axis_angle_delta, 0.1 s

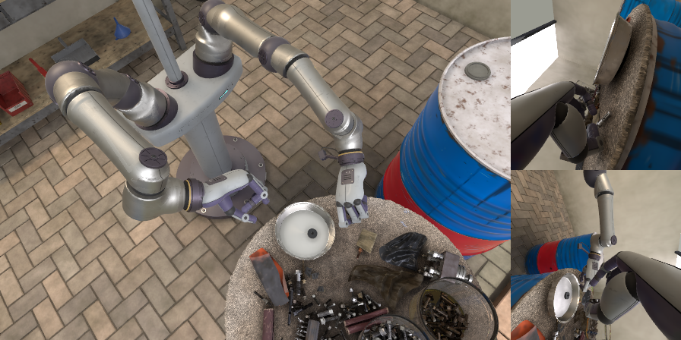R 633 -249 164, 65 13 -75, -1 99 16, 14, tips 17 26 137, 25 76 138, 6 36 98, -11 30 88. L 811 -74 9, 66 -16 -73, -23 89 -40, 0, tips 16 -36 111, 25 -68 114, 5 -33 85, -11 -28 76. Camera 841 -400 837, -37 29 -89, 75 66 -9

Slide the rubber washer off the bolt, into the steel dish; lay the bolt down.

right position: 0.0 0.0 0.0; gripper: 1.4; thumb: -0.1 0.0 0.0; index: -0.1 0.0 0.0; middle: 0.0 -0.1 -0.1; ring: 0.0 0.0 0.0
left position: 0.0 0.0 -0.3; rotation: -0.80 0.46 -0.39 0.2; gripper: 0.8; thumb: 0.3 0.9 0.3; index: 0.0 -0.2 0.0; middle: 0.0 -0.3 1.0; ring: 0.0 -0.2 1.0
